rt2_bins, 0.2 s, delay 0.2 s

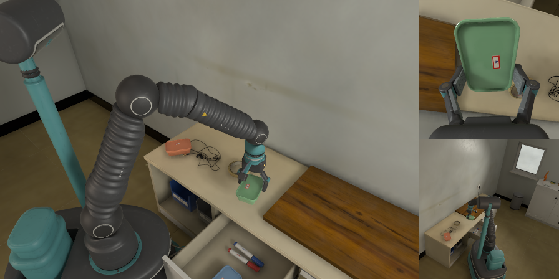R 548 153 491, 0 0 -100, -87 49 0, 77. Camera 399 -596 1282, 0 79 -61, 100 -4 -4

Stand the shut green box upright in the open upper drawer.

0 101 103 126 129 127 115 63
